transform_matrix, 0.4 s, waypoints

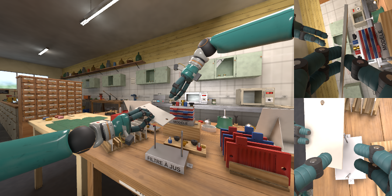R 649 -114 291, 19 52 -83, 85 -51 -13, 29, tips 0 -24 145, 12 22 147, -12 22 147. L 598 -2 203, 52 -84 16, 40 8 -91, 0, tips 0 8 145, 12 -7 146, -12 -7 146. Base. Head 1 1. Camera 198 1 292, 100 1 -3, 1 -100 0
right matrix: 0.492 0.849 0.195 0.649 0.679 -0.514 0.524 -0.114 0.544 -0.125 -0.829 0.291; gripper: 0.029; thumb: 0.000 -0.024 0.145; index: 0.012 0.022 0.147; middle: -0.012 0.022 0.147
left matrix: -0.755 0.398 0.521 0.598 -0.539 0.076 -0.839 -0.002 -0.374 -0.914 0.158 0.203; gripper: 0.000; thumb: 0.000 0.008 0.145; index: 0.012 -0.007 0.146; middle: -0.012 -0.007 0.146
base: 0.000 0.000 0.000
head: 0.014 0.025

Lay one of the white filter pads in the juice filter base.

right index: 0.012 0.023 0.147; middle: -0.012 0.023 0.147
left matrix: -0.708 0.085 0.701 0.607 -0.706 -0.067 -0.705 -0.054 -0.013 -0.994 0.107 0.163; thumb: 0.000 -0.013 0.133; index: 0.012 0.010 0.138; middle: -0.012 0.010 0.137
